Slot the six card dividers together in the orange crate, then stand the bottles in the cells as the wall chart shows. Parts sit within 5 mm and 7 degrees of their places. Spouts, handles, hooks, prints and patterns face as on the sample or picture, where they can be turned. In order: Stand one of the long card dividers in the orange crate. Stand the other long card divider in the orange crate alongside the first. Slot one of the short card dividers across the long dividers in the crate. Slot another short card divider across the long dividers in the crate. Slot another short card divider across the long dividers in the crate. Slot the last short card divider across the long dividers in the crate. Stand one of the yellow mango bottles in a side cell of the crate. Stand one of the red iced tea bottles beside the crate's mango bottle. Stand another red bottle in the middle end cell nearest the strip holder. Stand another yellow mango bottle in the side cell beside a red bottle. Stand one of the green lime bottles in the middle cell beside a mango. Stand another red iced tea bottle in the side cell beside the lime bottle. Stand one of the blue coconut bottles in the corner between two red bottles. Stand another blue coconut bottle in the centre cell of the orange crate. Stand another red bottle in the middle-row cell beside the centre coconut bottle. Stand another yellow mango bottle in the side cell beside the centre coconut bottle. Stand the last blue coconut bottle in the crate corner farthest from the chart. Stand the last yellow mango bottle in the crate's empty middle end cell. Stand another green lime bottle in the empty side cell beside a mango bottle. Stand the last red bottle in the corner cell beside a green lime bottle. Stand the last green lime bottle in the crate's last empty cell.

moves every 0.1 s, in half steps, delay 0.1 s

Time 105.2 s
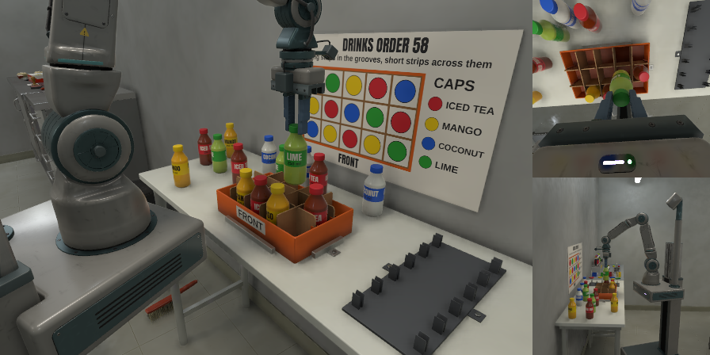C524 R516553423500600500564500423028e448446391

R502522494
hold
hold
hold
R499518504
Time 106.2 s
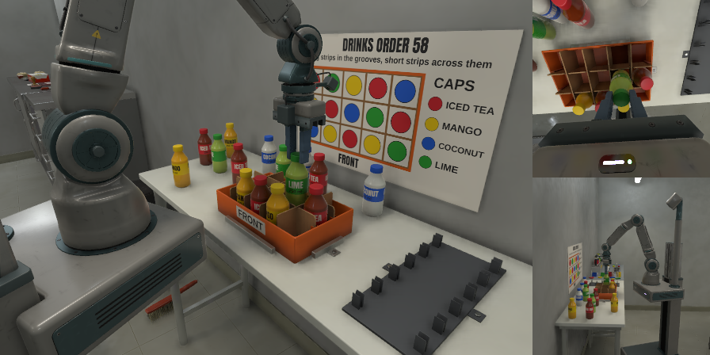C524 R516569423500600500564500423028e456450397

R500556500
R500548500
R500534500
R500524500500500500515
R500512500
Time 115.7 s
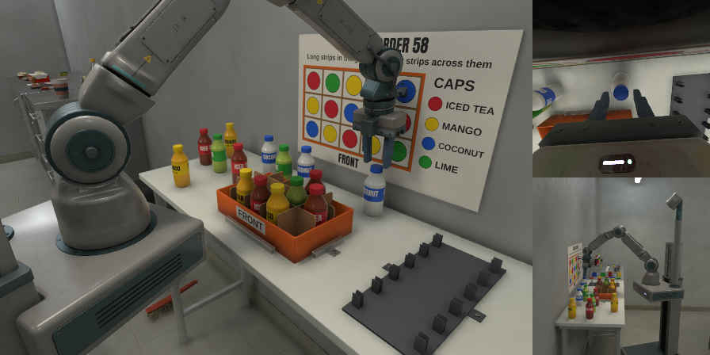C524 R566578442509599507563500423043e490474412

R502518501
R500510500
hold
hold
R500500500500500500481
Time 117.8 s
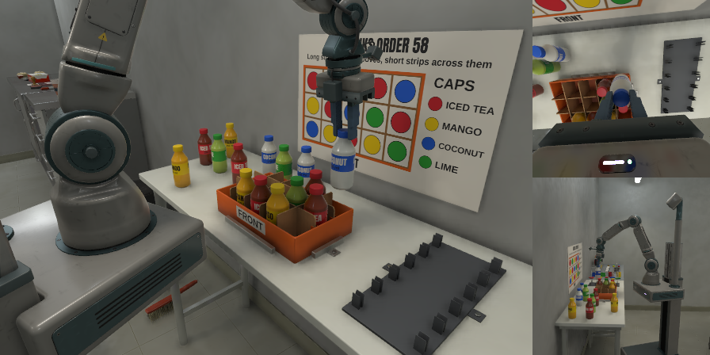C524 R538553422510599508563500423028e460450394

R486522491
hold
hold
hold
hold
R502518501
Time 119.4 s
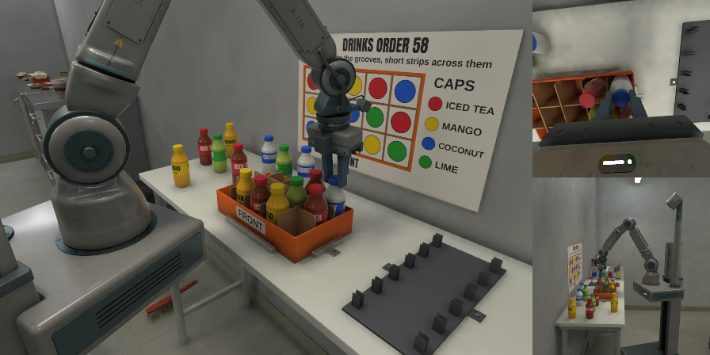C524 R537580421509599507563500423037e473457400

hold
hold
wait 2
R500476500
R499450504
R497424520
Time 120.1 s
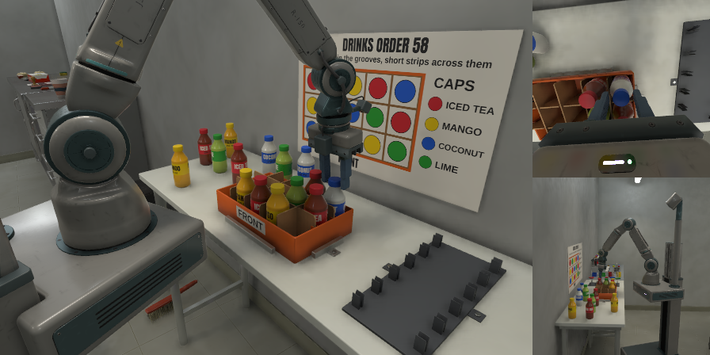C524 R537576421509599507563500423043e470456399

R491418542
R488436574
R485462596499500502500
R483486613499500504500
R482496615
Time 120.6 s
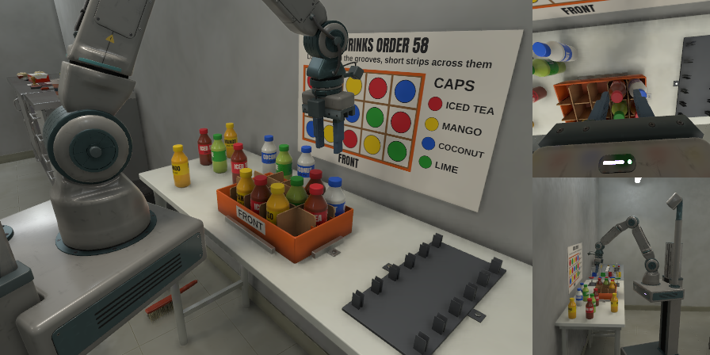C524 R534563439508599507563500423043e464454403

R480500616499500502500
R480502614497500501500
R482502615
R482506615499500502500
R482520608499500502500
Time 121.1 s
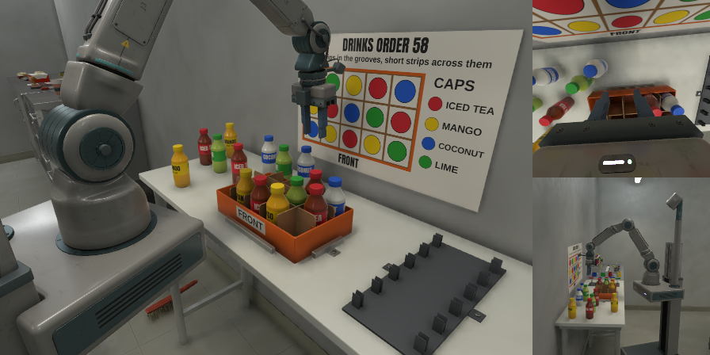C524 R529563468507600505563500423043e465460417

R485536595e510542567
R490548564499500502500
R495546532
R499530508
R499512502
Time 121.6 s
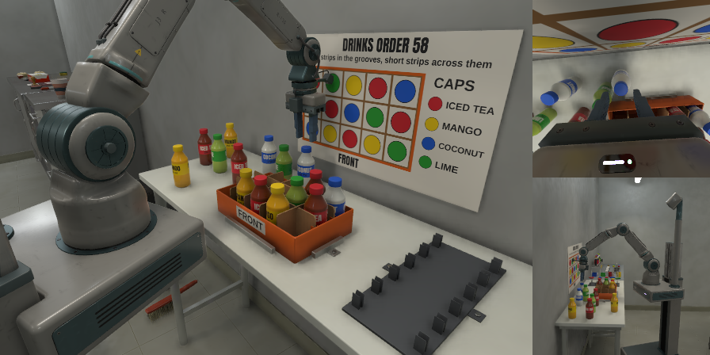C524 R526573482505600504563500422043e468468429

hold
hold
hold
R503514499
R504526499
R504534499
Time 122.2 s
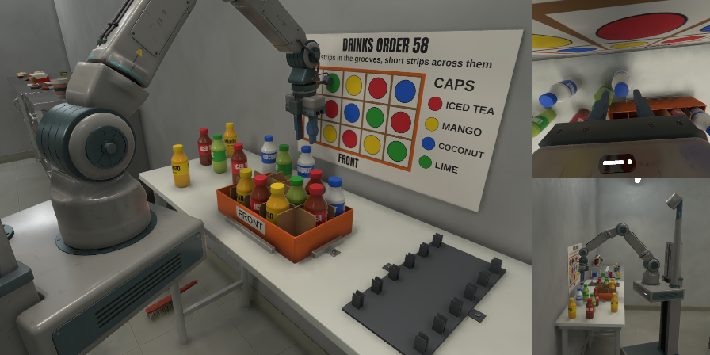C524 R526575482506600505563500422043e468469429

R504530501500498500500
R500524500
R499518502
R499510502
hold
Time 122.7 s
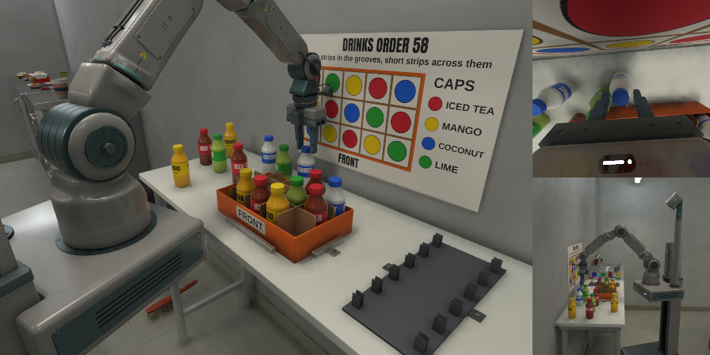C524 R527581482505600505564500423043e470472431

hold
R501500498500500500481
hold
hold
hold
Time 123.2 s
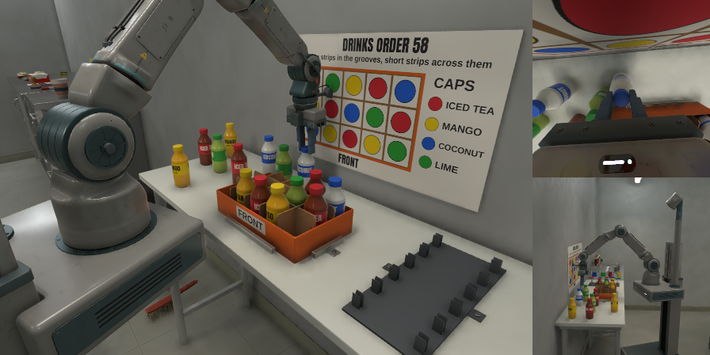C524 R527581482505600505564500423028e470472431

R500496500
R500476500
R500452500
R500422500
R498404499
R498392495
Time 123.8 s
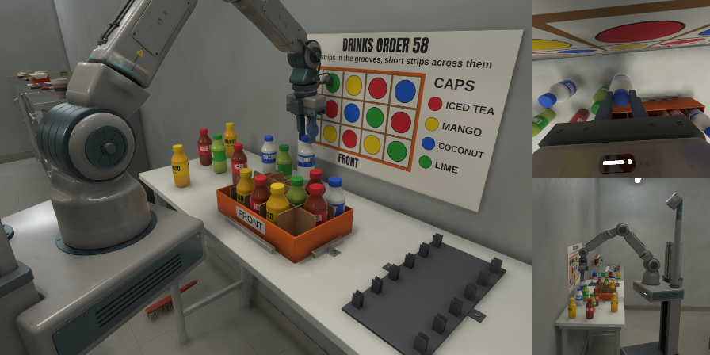C524 R527571482505600505564500423028e468468429

R493394483
R483412458
R472434430
R462460410
R459474400
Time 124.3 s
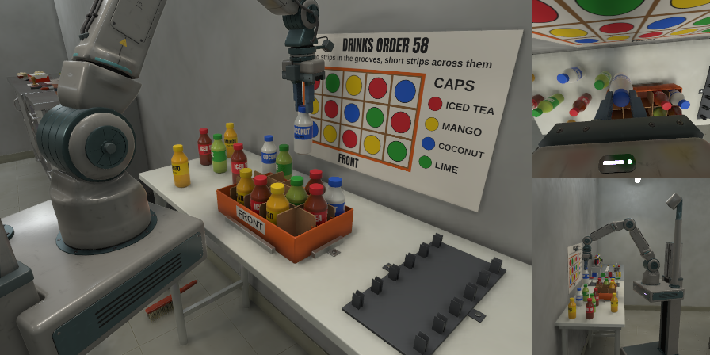C524 R522548470506600505564500423028e457455413

R457484400
R457486400
R455490399
R457500400
R461520407
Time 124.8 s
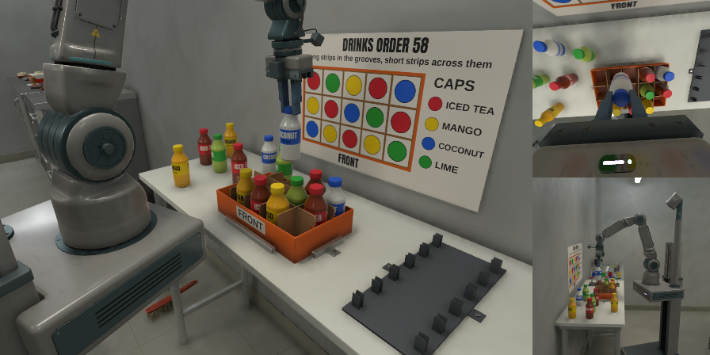C524 R511546445506600505564500423028e445446395

R468540423
R480550450
R489548477
R498530493
hold
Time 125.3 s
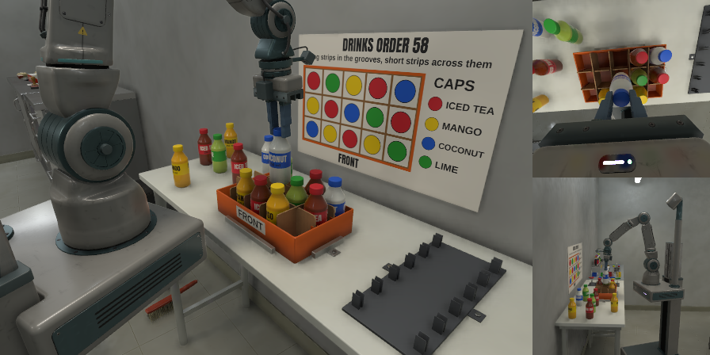C524 R507556434506600504564500423028e443445391

hold
hold
hold
R499518502
R499538504
R499556504
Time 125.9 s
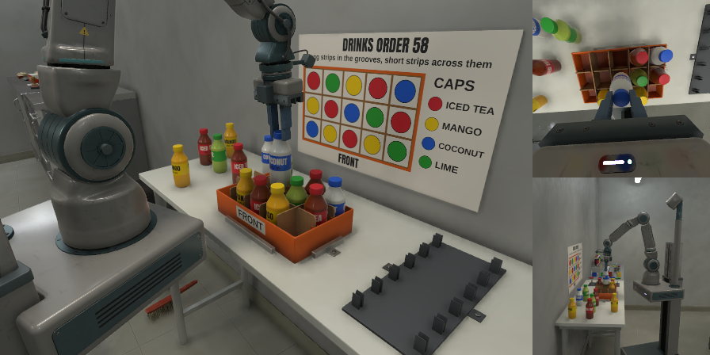C524 R507557434506600505564500423028e444446392

R499562502
R500564500
R500564500
R500558500
R500548500
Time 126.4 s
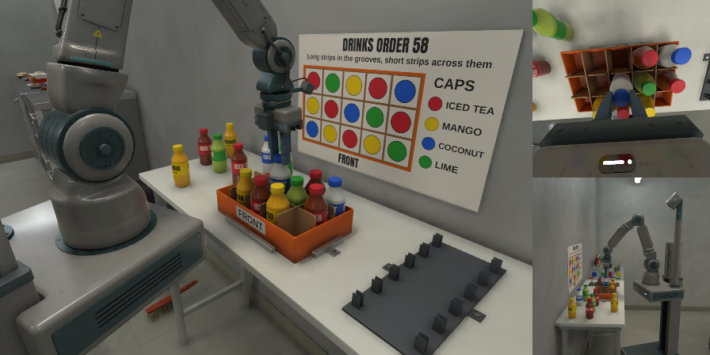C524 R507574434506600504564500423028e453450402

R500534500
R498524499500500500515
R498512499
R500504500
hold
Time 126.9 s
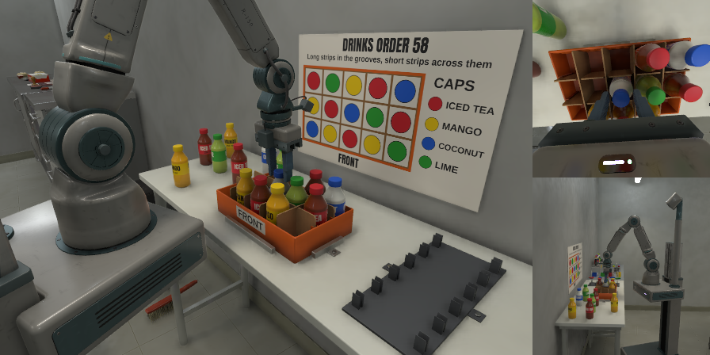C524 R506581434506600504564500423043e457452404

hold
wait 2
R500476500
R499452504
R487434525
R472436549499502502500
